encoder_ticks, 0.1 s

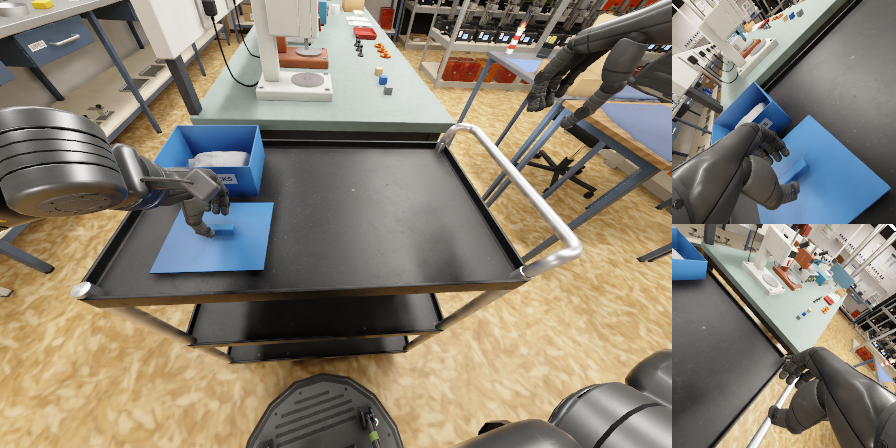R joints 150 82 -94 99 96 -97 14, 426 -451 1082, 0 0 -100, 100 9 0, 40, tips 15 19 124, 21 75 125, 4 74 126, -13 75 122, -28 77 109. L joints 112 46 -87 124 -110 75 -119, 481 102 899, 0 0 -100, -94 34 0, 38, tips 15 -20 124, 21 -72 125, 4 -73 125, -13 -74 121, -28 -76 109. Torso joints 155. Base. Head -16 40. Camera 176 -24 1226, 59 -21 -78, -26 -96 5
3758,2979,983,3175,3139,947,2204,40,15,19,124,21,75,125,4,74,126,-13,75,122,-28,77,109,3323,2570,1058,3455,792,2905,697,38,15,-20,124,21,-72,125,4,-73,125,-13,-74,121,-28,-76,109,155,0,0,2048,1870,2503

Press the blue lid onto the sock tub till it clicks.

3759,2980,983,3174,3139,947,2204,40,15,19,124,21,74,125,4,74,126,-13,75,122,-28,77,109,3300,2572,1045,3465,759,2894,710,30,15,-24,124,21,-67,125,4,-68,125,-13,-69,121,-28,-71,109,156,0,0,2048,1870,2502
